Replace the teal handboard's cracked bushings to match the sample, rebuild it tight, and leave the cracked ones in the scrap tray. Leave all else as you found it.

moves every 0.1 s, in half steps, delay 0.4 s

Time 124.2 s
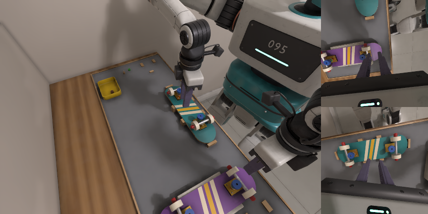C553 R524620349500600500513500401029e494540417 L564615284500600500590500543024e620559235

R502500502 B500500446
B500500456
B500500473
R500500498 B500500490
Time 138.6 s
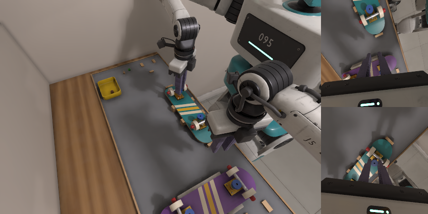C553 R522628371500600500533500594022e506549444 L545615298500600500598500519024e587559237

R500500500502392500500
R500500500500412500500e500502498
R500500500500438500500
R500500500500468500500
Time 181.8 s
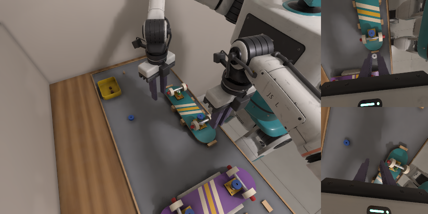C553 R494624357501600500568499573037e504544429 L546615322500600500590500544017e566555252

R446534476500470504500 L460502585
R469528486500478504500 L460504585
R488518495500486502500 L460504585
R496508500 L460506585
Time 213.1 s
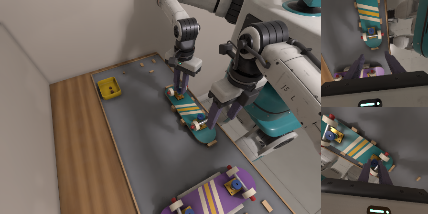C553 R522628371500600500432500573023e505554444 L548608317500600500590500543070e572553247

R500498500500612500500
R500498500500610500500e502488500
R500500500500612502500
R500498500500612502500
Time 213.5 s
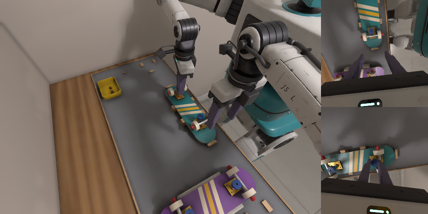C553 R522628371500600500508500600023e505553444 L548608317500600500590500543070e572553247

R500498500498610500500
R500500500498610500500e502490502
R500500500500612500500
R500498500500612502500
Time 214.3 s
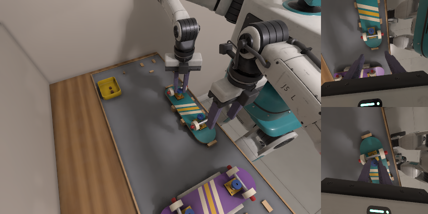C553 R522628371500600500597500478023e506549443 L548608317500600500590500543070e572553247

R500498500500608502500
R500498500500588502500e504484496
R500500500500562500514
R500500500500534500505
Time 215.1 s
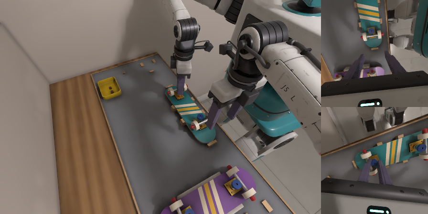C553 R522628371500600500490500400023e507545443 L548608317500600500590500543070e572553247

R500498500500492500500
R500492500500452500500
R500488500500410500500
R500488500502392500500
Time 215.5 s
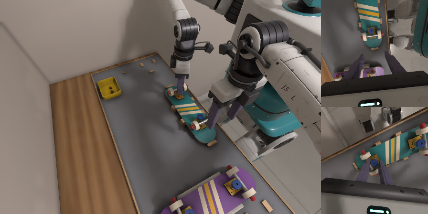C553 R522628371500600500488500401028e507545443 L548608317500600500590500543070e572553247

R500490500502390500500e498502500
R500494500500390500500e500504502
R500498500500388500500
R502502500500388500500
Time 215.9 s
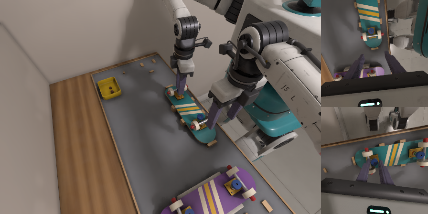C553 R522626371500600500534500406028e507546443 L548608317500600500590500543070e572553247

R500500500500390500500e500506502
R500500500500390500500
R500500500502388500500
R500500500502388500500
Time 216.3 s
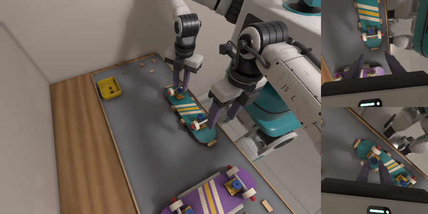C553 R522625371500600500593500464028e506548444 L548608317500600500590500543070e572553247

R500500500500390498500e498510502
R500500500500390498500
R500502500500388500500
R500506500500388500500e500506500
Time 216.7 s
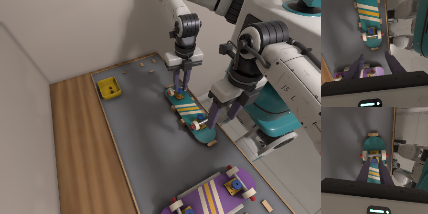C553 R522625371499600500588501547028e506551444 L548608317500600500590500543070e572553247

R500508500500390500500
R500510500500390500500
R500514500500388500500
R500510500500388502500e498508498
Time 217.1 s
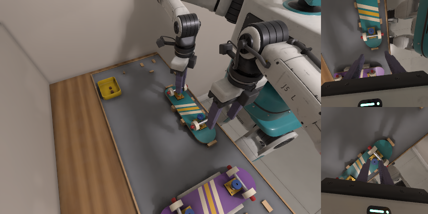C553 R522626371500600500522500597028e505553444 L548608317500600500590500543070e572553247

R500502500500396502471
R500500500500436500500
hold
R500500500502498500500
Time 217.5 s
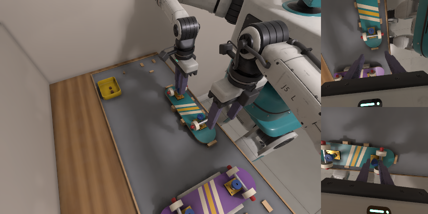C553 R522628371501600500441501581028e505556444 L548608317500600500590500543070e572553247

hold
hold
hold
hold
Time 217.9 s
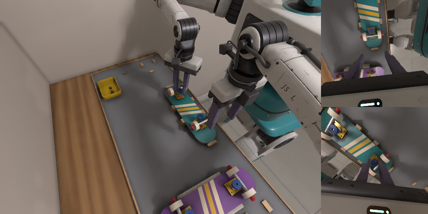C553 R522628371500600500415501552028e505556444 L548608317500600500590500543070e572553247

hold
hold
hold
hold
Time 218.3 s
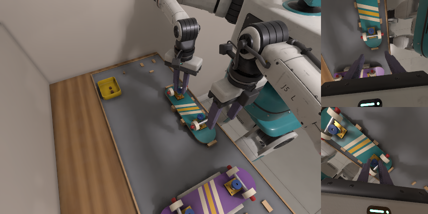C553 R522628371500600500415500552023e505556444 L548608317500600500590500543070e572553247

R500500500498524500500
R500500500498550500500
R500500500500578500500
R500500500500600500500e500492500
R500500500498608500500
R500500500498610500500e504488502
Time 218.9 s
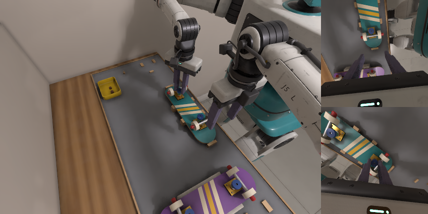C553 R522628371500600500426500567023e505556444 L548608317500600500590500543070e572553247

R500500500498610500500
R500500500498610500500
R500500500498610500500
R500500498498612500500
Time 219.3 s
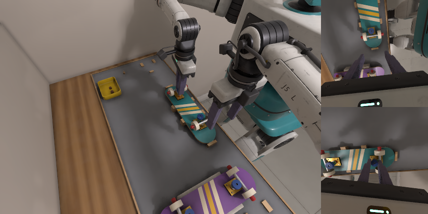C553 R522628371500600500497500600023e505554443 L548608317500600500590500543070e572553247

R500500498498612502500e502486500
R500500498498610502500
R500500498500610500500
R500500500500610500500
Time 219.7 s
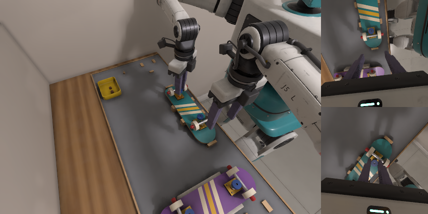C553 R522628371500600500573499568023e505553444 L548608317500600500590500543070e572553247

R500500500500610502500e502488500
R500500500500610502500
R500500500500610502500
R500500500500608502500
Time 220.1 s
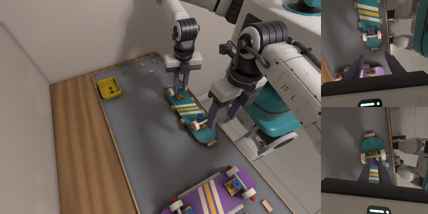C553 R522628371501600500600499490023e505551443 L548608317500600500590500543070e572553247

R500500500500598502500e502486496
R500500500500584500500
R500500500500568500500
R500500500500556500500
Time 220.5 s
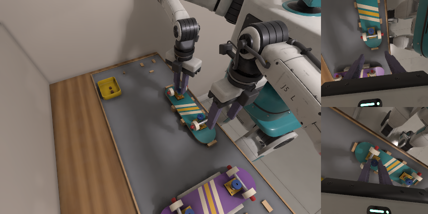C553 R522628371500600500559500419023e506550443 L548608317500600500590500543070e572553247

R500500500500546500500
R498500500500536500500
R498500500500520500500
hold
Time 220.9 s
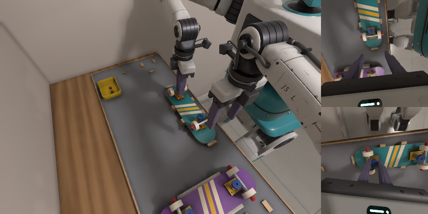C553 R522628371500600500510500400023e506548443 L548608317500600500590500543070e572553247

hold
R500500500500502500514
R500500500500502500506
hold
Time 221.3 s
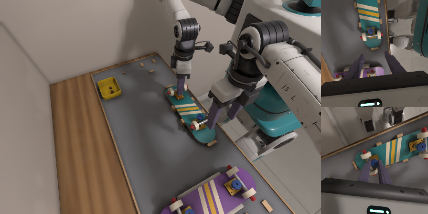C553 R522628371500600500494500400023e506548443 L548608317500600500590500543070e572553247

hold
R500500500
hold
R500498500
R500492500
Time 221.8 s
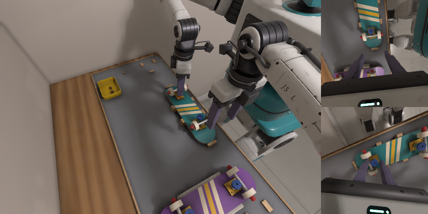C553 R522628371500600500493500400037e506548443 L548608317500600500590500543070e572553247

R500480500500500500540
R498462502500500500540
R496446506500500500540
R487436519500500500535e518472525
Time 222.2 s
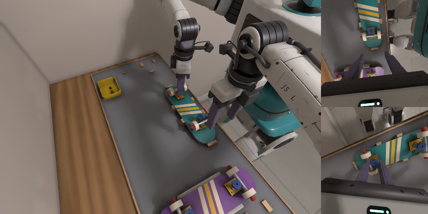C553 R522628371500600500493500400029e506547443 L548608317500600500590500543070e572553247

R476432530e523474538
R474442534
R478460533
R482482525
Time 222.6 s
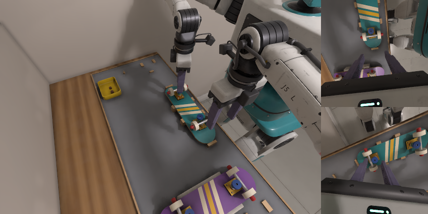C553 R521618372500600500493500400067e509543447 L548608317500600500590500543070e572553247

R489498513
R496504506502500500500
R498502502
hold
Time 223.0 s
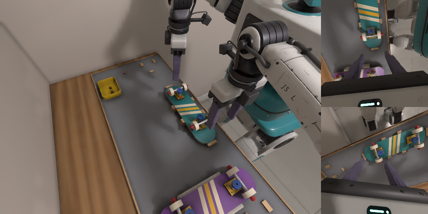C553 R516607379500600499493499400070e513541455 L548608317500600500590500543070e572553247

hold
hold
hold
hold
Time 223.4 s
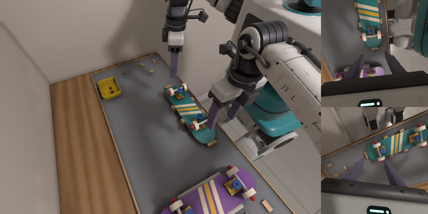C553 R515608380500600500493500400070e513542455 L548608317500600500590500543070e572553247

hold
hold
hold
hold
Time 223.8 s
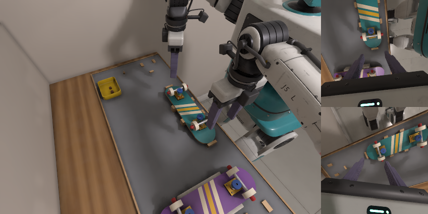C553 R515608380500600500493500400070e513542455 L548608317500600500590500543070e572553247

hold
hold
hold
hold
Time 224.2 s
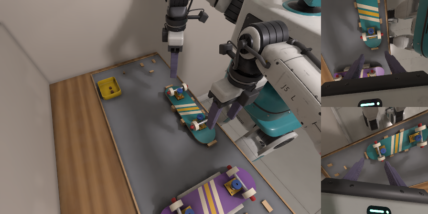C553 R515608380500600500493500400070e513542455 L548608317500600500590500543070e572553247

done
